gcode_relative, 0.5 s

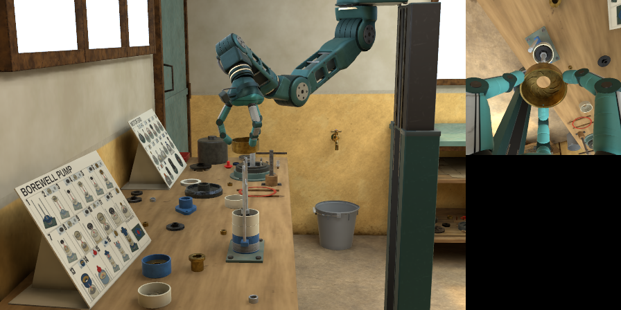R 414 448 308, -1 0 -100, 51 -86 0, 66, tips 0 -40 150, 35 20 150, -37 21 150. Base. Camera 330 1911 565, 8 -98 -20, -100 -8 -2

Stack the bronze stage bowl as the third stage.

G91 G1 X2.8 Y3.8 Z-54.7 A0.0 B0.0 C-0.5 S50.9
